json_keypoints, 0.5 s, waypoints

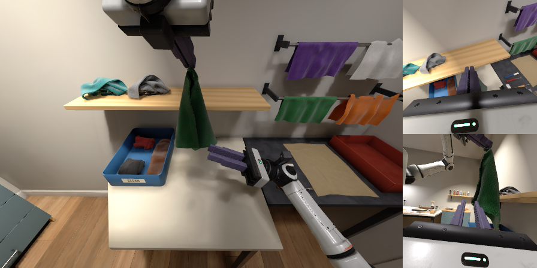R 448 -35 278, 8 94 34, 100 -7 -4, 26. L 507 27 519, 80 -17 -58, -21 -98 0, 3. Base. Head 0 38. Camera 156 0 576, 79 0 -61, 0 -100 0
{"right": {"points": [438.8, -147.0, 236.7, 425.5, -32.9, 278.6, 471.4, -36.2, 276.5]}, "left": {"points": [411.2, 47.9, 588.2, 504.6, 15.8, 519.0, 509.4, 38.1, 519.0]}, "base": [0.0, 0.0, 0.000], "head": [-0.002, 0.659]}

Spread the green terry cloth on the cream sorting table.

{"right": {"points": [440.7, -122.3, 246.5, 431.4, -9.2, 291.9, 476.5, -11.4, 283.1]}, "left": {"points": [411.2, 47.7, 587.7, 505.2, 16.6, 519.1, 509.7, 37.9, 519.0]}}
